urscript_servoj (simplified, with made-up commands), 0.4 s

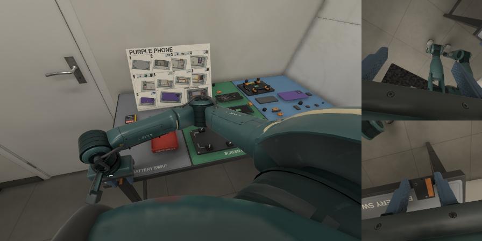R joints 66 11 -85 103 -113 95 109, 353 28 11, 0 0 -100, 33 94 0, 42. L joints 106 72 -78 116 -72 112 -132, 356 326 273, 0 0 -100, 0 -100 0, 110. Torso joints 403. Base. Head -32 45. Camera 98 -43 481, 60 -37 -71, -53 -85 0
right: servoj([1.1494, 0.1989, -1.4872, 1.7979, -1.9775, 1.6594, 1.8989])
right: rq_move(158)
left: servoj([1.8528, 1.2602, -1.3551, 2.0294, -1.2612, 1.9593, -2.3010])
left: rq_move(0)
set_torso([0.403])
set_base([0.000, 0.000, 0.0000])
set_head([-0.5549, 0.7842])

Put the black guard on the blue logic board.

right: servoj([1.1461, 0.1988, -1.4905, 1.7947, -1.9817, 1.6552, 1.8971])
set_base([0.000, 0.000, -0.0001])
set_head([-0.5521, 0.7840])
